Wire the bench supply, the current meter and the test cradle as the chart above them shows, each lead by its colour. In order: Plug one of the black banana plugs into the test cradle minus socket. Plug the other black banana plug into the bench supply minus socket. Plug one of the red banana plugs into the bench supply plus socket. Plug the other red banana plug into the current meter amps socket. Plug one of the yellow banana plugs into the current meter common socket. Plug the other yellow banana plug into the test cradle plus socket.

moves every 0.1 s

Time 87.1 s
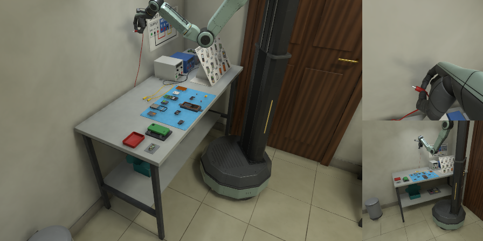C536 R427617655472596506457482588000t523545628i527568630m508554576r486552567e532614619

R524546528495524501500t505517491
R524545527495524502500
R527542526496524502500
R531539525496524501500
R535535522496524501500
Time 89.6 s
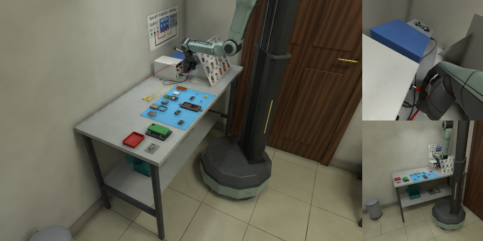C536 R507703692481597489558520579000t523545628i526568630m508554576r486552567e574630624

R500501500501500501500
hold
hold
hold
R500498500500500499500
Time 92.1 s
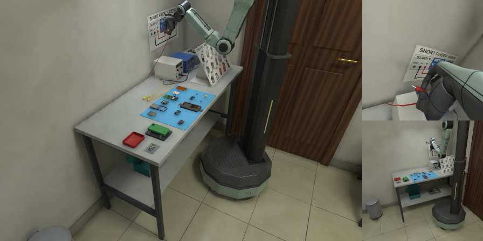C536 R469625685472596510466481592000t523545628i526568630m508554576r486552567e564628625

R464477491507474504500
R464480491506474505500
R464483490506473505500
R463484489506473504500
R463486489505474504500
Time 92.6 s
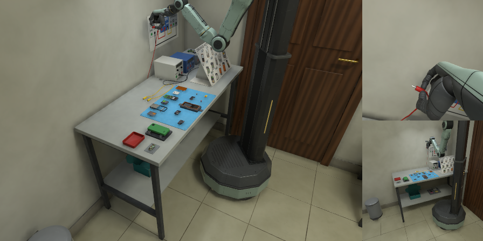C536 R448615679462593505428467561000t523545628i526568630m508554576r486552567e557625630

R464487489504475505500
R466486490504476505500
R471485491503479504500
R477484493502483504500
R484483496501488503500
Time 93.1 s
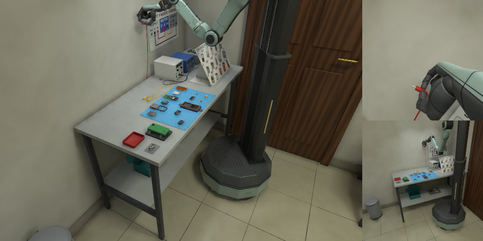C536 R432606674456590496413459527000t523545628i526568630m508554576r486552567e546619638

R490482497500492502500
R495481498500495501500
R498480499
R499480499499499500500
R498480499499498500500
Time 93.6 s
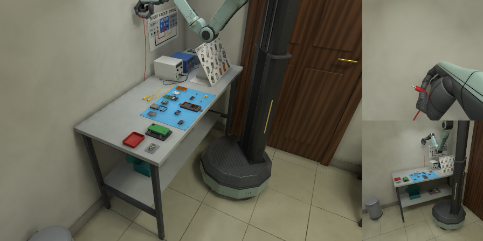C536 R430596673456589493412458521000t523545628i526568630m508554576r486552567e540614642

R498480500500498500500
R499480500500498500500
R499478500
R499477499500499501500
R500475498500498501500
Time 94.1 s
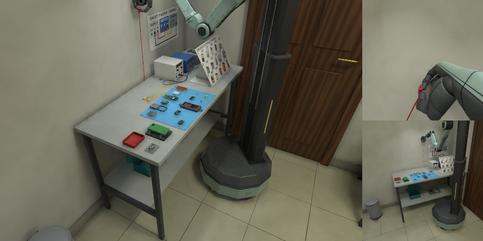C536 R428586673456589491411458519000t522543630i526567631m508554576r486552567e534610646

R501475498500498500500t503520487i502483488
R500475499500498500500
R499482500t503516492i502487493
R498487500500499499500
R498489500
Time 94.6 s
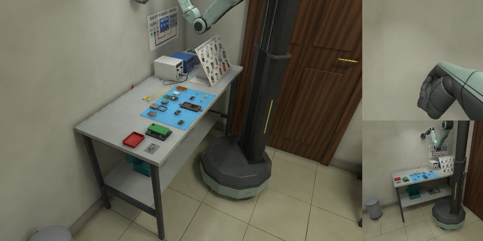C536 R428574673456589490411458516000t522549627i525562629m508554576r486552567e528603650

R499492499500499500500t503516491i503485492
R500494499t503516490i503485491
Rt503515491i503486492m500500498r500500499
Rt502511493i502491494m500501497r500501497
Rt501506496i501495497m500501497
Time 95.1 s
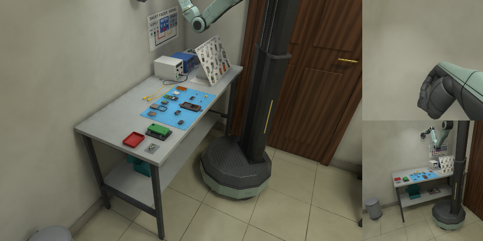C536 R428572672456589490411458515000t522549628i525562629m508555574r486552565e527602651

Rt501501498i501500499m500501497r500501497
Rt500498500i500502501m499500500r500501500
Ri500502501m500499504r500499504
Rm500498507r500498506
R500499500t501503498i501498498m500498507r500498506
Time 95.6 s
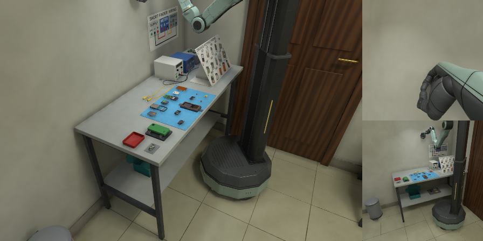C536 R428572672456589490411458515000t522547628i526564630m508553578r487551569e527602651

Rt502510494i502491494
Rt503516490i503485490m500500501r500500501
Rt503514492i502488492m500500497r500501497
Rt502509495i501492495
R500502498t502506496i502495497m500500498r500500498
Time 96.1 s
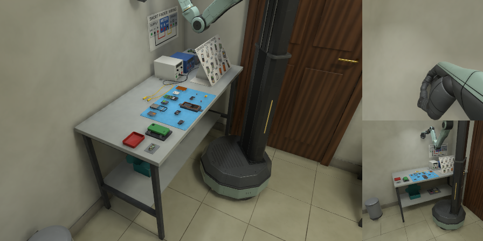C536 R428572672456589490411458515000t522549626i529561628m508553578r487551569e527602651

R498505494500500499500t501497499i500504500m500500504r500498504
R495510487500499497500t500485504i496515503m500499509r500497508
R493516478500498496500t500481503i497520504m500498510r500498510
R491523468500497495500t499486502m500500507
R491529460501497494500i498506501m500501504
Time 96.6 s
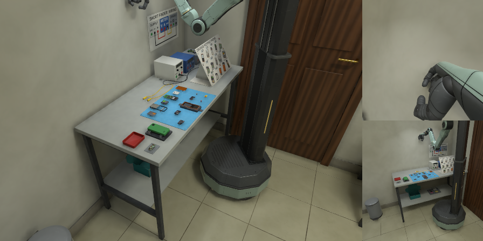C536 R425581661463592488407464512016t522532629i525581631m508552588r487548579e526604645

R491533454501496492500t500500499
R493535451502495492500t500501500i498499499
R495536450502495492500
R496535449502496491500t500501500i499499499
R498534449503496491500i500499500
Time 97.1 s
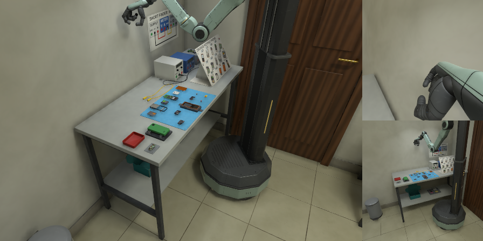C536 R422599636478597489403478504015t521532628i523580630m508552590r487548579e526609630

R499535448504495491500
R501534448504494491500
R504534448505494491500t501501500i500499500
R507534448506495491500
R510534448506495491500
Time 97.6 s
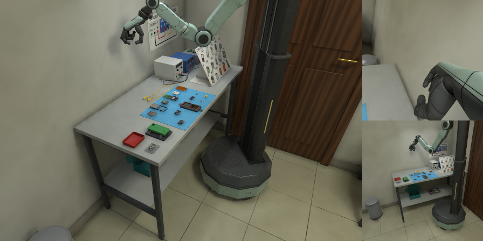C536 R425621604498600498400498492013t522534628i523579630m508552590r487548579e528611615

R513533449507494491500
R516533449508494492500
R519533450508494492500
R523532451509493492500
R526531452510493493500
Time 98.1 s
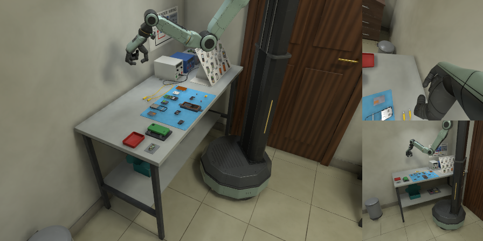C536 R436640577513598516403516481013t522534628i523579630m508552590r487548579e532613600

R529531453510493494500
R532531454511492494500
R535530456512492494500
R537529458513492495500
R541528459513491496500
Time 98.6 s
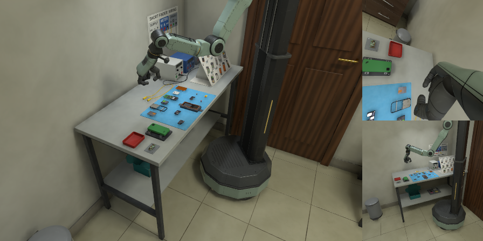C536 R456656553519589541409532473013t522534628i523579630m508552590r487548579e541615587

R544527461514490497500
R547526464515489498500
R549525466516488500500
R552524469516488501500
R555523472517487502500
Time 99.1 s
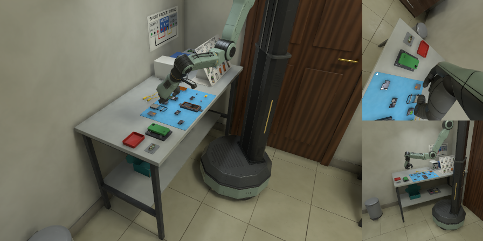C536 R483670535507572569416542465013t522534628i523579630m508552590r487548579e555618576

R557520474518486504500
R558518477518485506500
R559516481518483507500
R559513484518483509500
R557509487516483510500
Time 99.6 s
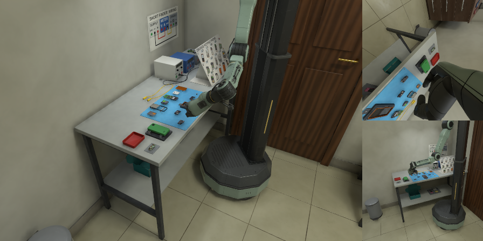C536 R511677526477545586422544456013t522534628i523579630m508552590r487548579e573620571

R553507490514482511500
R544505492512484510500
R535503495509488508500
R523501497506492506500
R512500499503495504500
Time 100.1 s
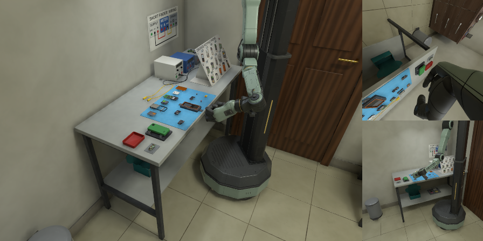C536 R533678521446519582428540443013t522534628i523579630m508552590r487548579e586622572

R505500500
R501500500
hold
hold
R500501500
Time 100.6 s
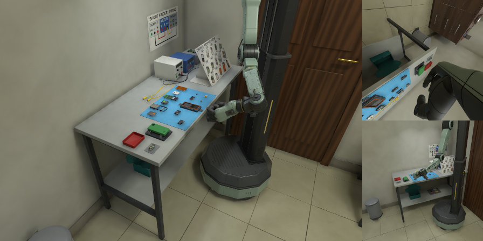C536 R533678521446519582428540443013t522534628i523579630m508552590r487548579e587622572

R500502500
R500505500e500505499
R500508500e500510500
R500511500e500513500
R500514500e500515500
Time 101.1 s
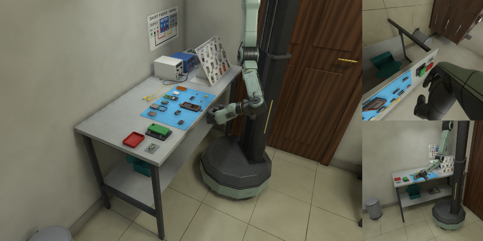C536 R534682521446519582428540443013t522534628i523579630m508552590r487548579e587626572

R500518500e500518500
R500520500e500519499
R499523500e500519498
R499524500e500519498
R500522501e500519499
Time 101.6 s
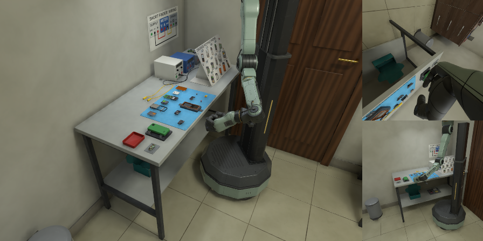C536 R533695521446519582428540443013t522534628i523579630m508552590r487548579e587636571

R501518500e500519500
R500519500e500519500
R500518501e500520500
R500518501e500520500
R500520500e500519500
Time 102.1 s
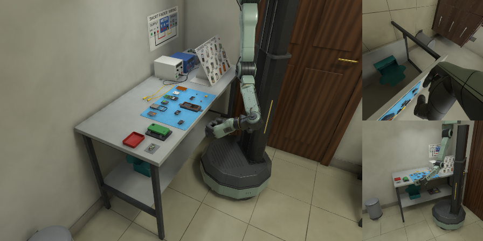C536 R533706521446519582428540443013t522534628i523579630m508552590r487548579e587646571

R500519500e500519499
R500517500e500519500
R500518500e500519500
R500518500e500519500
R500518500e500519500
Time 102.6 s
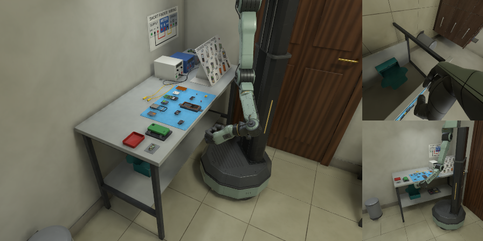C536 R533716521446519582428540443013t522534628i523579630m508552590r487548579e587657571

R500518500e500519500
R500519501e500519500
R500519500e500519500
R500519500e500520500
R500519500e500520500
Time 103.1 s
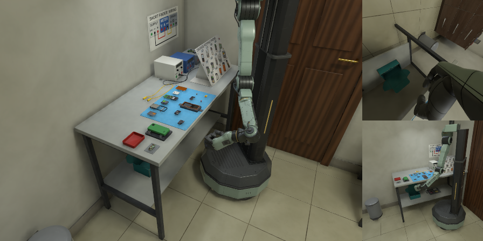C536 R533727521446519582428540443013t522534628i523579630m508552590r487548579e587668571

R500519500e500520500
R500521500e500520499
R500520500e500520499
R500519500e500520500
R500519501e500520500
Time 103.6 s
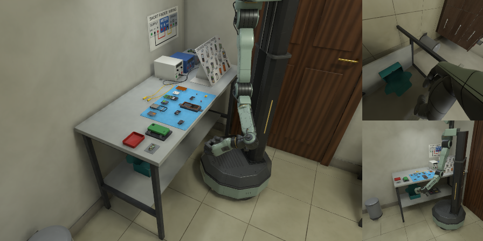C536 R533738521446519582428540443013t522534628i523579630m508552590r487548579e587679571

R500519501e500520500
R500520500e500519499
R500519500e500519499
R500518500e500519500
R500518500e500519500
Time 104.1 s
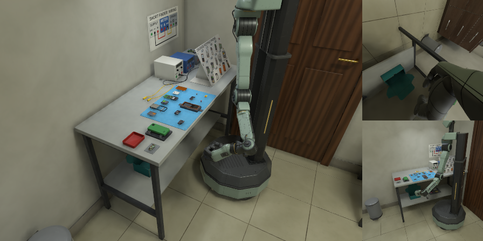C536 R533748521446519582428540443013t522534628i523579630m508552590r487548579e587689571

R500519500e500519500
R500519500e500519500
R500518500e500520500
R500519500e500520500
R500519501e500520500
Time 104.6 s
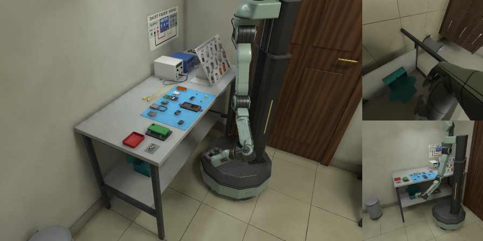C536 R533759521446519582428540443013t522534628i523579630m508552590r487548579e587700571

R500519500e500519500
R500519500e500519500
R500519500e500519499
R500519500e500519500
R500518500e500519500
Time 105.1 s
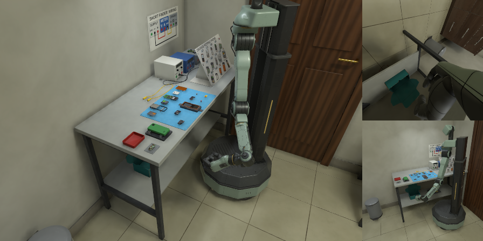C536 R533770521446519582428540443013t522534628i523579630m508552590r487548579e587711571

R500518500e500519500
R500516501e500520501
R500513500e500521502
R500510500e500516501
R500507500e500509500
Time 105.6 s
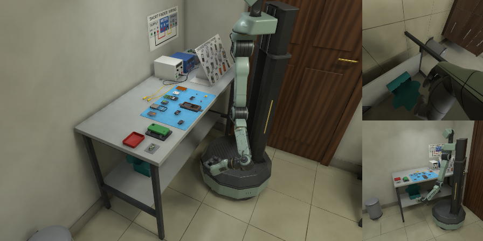C536 R533777521446519582428540443013t522534628i523579630m508552590r487548579e587721572

R500504500e500503499
hold
hold
hold
R500503500
R500507500e500507499
